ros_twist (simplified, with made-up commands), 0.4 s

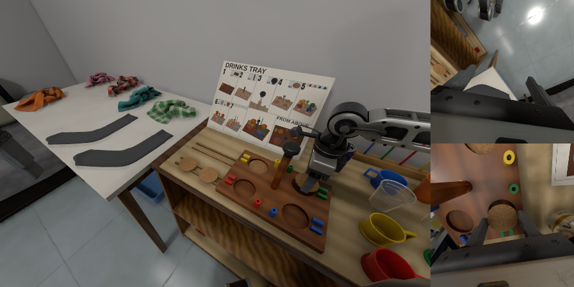R 328 -348 61, 0 0 -100, 69 -73 0, 64. L 345 300 244, 0 0 -100, 0 100 0, 110. Base. Head -13 41. Camera 122 -18 445, 73 -16 -66, -22 -98 0

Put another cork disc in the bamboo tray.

right_twist: {linear: {x: 0.002, y: 0.000, z: -0.045}, angular: {x: 0.02, y: 0.00, z: 0.00}}
right_gripper: {position: 0.055}
left_twist: {linear: {x: 0.000, y: 0.000, z: 0.000}, angular: {x: 0.00, y: 0.00, z: 0.00}}
left_gripper: {position: 0.110}
cmd_vel: {linear: {x: 0.000, y: 0.000}, angular: {z: 0.000}}
head: {pan: 0.00, tilt: 0.00}
